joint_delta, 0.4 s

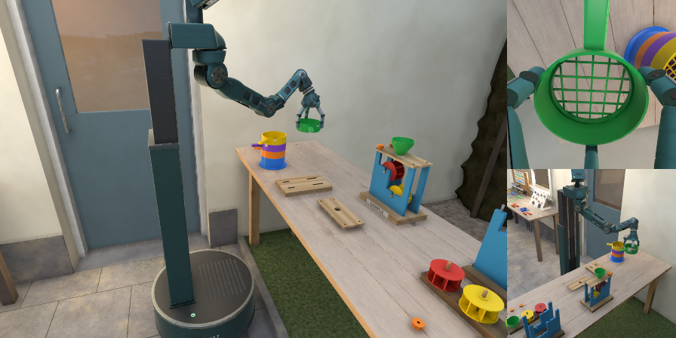R joints -24 55 70 -38 -105 -127, 623 167 229, -1 1 -100, -69 72 1, 124, tips 0 -70 153, 60 35 154, -61 35 154. Torso joints 655. Base. Camera -114 -1206 632, 28 87 -40, 95 -30 1

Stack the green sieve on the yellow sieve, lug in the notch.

R501502493501504502485t500513502i480489501m519489502 B405500500
